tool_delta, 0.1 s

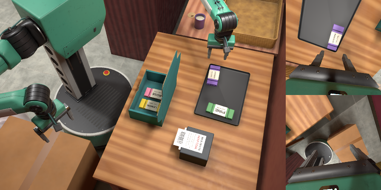R -378 914 470, 0 100 0, -66 0 -75, 110. L 277 997 860, -1 100 1, -99 -1 16, 62. Base. Camera 1103, -6 83 55, 100 7 0

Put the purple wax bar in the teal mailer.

R500500500 L526481503501501511500 B500500500
